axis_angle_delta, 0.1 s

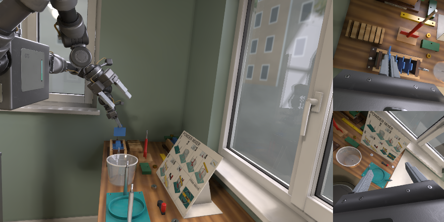R 510 -157 463, 69 16 -70, 65 -58 50, 90. L 484 479 203, 50 6 -86, 12 -99 0, 3. Base. Camera 564 -1027 580, 15 97 -16, 99 -14 10

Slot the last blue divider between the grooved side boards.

right position: 0.1 0.1 0.0
left position: -0.8 -1.2 -2.4; rotation: -0.79 0.21 -0.57 0.4; gripper: 0.0
